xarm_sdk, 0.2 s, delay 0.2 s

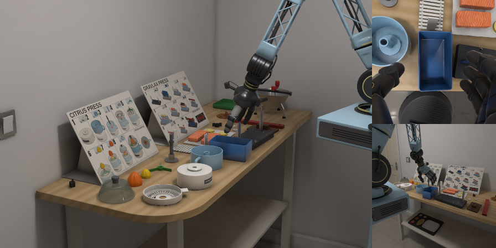R 562 233 161, 42 2 -90, 30 -95 12, 107, tips 0 -66 176, 30 64 178, 0 64 178, -30 64 178. Base. Camera -858 1964 813, 67 -68 -28, -71 -70 0
arm.set_servo_cartesian([561.7, 233.3, 161.2, 172.7, -24.2, 20.3])
arm.set_gripper_position(596)
arm.move_thumb(0.0, -66.0, 176.0)
arm.move_index(30.3, 64.1, 178.2)
arm.move_middle(0.0, 64.1, 178.2)
arm.move_ring(-30.3, 64.1, 178.2)
base.move(0.0, 0.0, 0.0)

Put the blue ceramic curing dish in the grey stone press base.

arm.set_servo_cartesian([580.7, 222.2, 102.4, 171.0, -24.3, 20.3])
arm.set_gripper_position(604)
arm.move_thumb(0.0, -67.0, 175.8)
arm.move_index(30.3, 65.0, 178.0)
arm.move_middle(0.0, 65.0, 178.0)
arm.move_ring(-30.3, 65.0, 178.0)
